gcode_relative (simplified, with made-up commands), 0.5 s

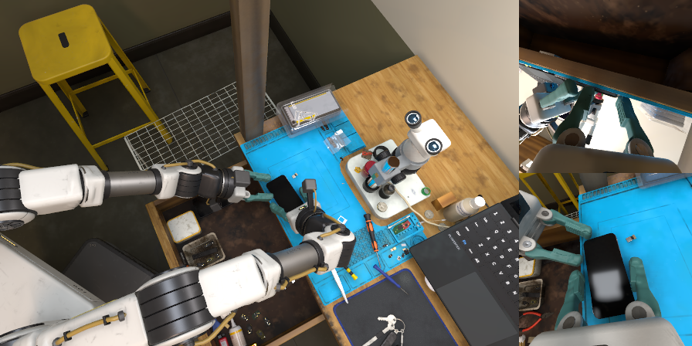R 548 -391 19, 38 64 -67, 86 -51 0, 64. L 548 -326 19, 50 -74 -45, 81 58 -6, 32. Camera 311 -432 799, 31 16 -94, 50 -87 1

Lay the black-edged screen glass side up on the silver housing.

T1 G91 G1 X0.9 Y-0.3 Z11.1 A0.0 B0.0 C0.0 S64.6
